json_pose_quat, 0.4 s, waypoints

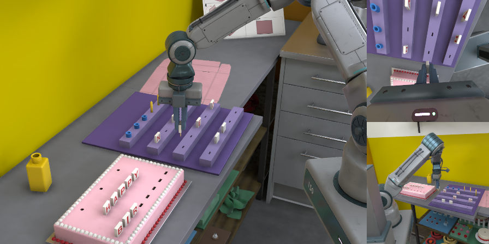R 459 -310 115, 0 0 -100, -97 24 0, 7. Base. Camera 599 847 804, -11 -86 -50, -99 13 0
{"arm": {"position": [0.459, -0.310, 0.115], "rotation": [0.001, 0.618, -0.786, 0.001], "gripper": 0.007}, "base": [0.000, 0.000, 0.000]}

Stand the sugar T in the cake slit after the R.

{"arm": {"position": [0.484, -0.262, 0.135], "rotation": [0.003, 0.820, -0.573, -0.002], "gripper": 0.004}, "base": [0.000, 0.000, 0.001]}
